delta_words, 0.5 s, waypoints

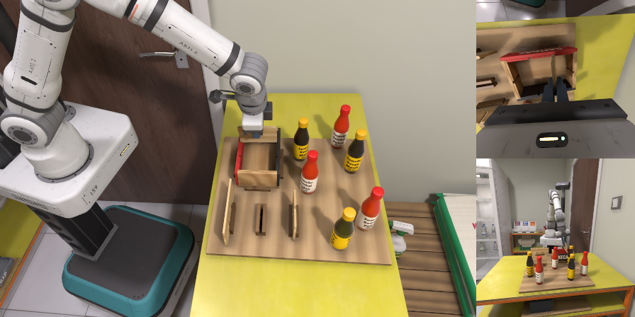R 3 632 613, 5 98 20, 9 -21 97, 5. Base. Camera 1600, -6 77 64, 100 7 0

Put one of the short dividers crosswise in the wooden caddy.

R right 3 down 5 away 2 tipnear 5 tipleft 2 close 4 B500500500
